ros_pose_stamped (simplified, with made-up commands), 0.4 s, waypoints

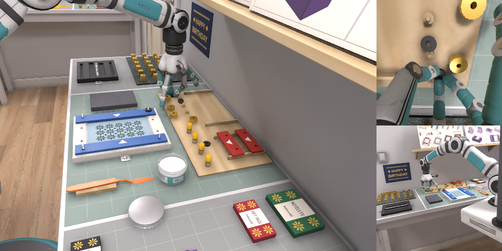R 727 83 15, 0 0 -100, -35 94 0, 11, tips 0 -13 146, 104 -34 136, 8 11 146, -8 11 147, -105 -34 136. Base. Camera 230 -668 462, 51 66 -55, 81 -58 6
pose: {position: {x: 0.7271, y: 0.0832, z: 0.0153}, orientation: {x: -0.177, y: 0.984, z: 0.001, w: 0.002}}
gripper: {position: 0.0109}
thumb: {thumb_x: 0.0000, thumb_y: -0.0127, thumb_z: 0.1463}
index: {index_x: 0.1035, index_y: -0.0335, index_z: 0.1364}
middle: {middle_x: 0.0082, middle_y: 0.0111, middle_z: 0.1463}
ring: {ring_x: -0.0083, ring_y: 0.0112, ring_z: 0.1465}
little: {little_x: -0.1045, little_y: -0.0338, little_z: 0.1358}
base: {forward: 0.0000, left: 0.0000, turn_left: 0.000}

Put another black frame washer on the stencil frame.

pose: {position: {x: 0.7146, y: 0.0901, z: 0.0253}, orientation: {x: -0.177, y: 0.984, z: -0.001, w: -0.003}}
gripper: {position: 0.0000}
thumb: {thumb_x: 0.0000, thumb_y: -0.0075, thumb_z: 0.1437}
index: {index_x: 0.1044, index_y: -0.0345, index_z: 0.1364}
middle: {middle_x: 0.0050, middle_y: 0.0072, middle_z: 0.1438}
ring: {ring_x: -0.0057, ring_y: 0.0077, ring_z: 0.1440}
little: {little_x: -0.1014, little_y: -0.0331, little_z: 0.1382}
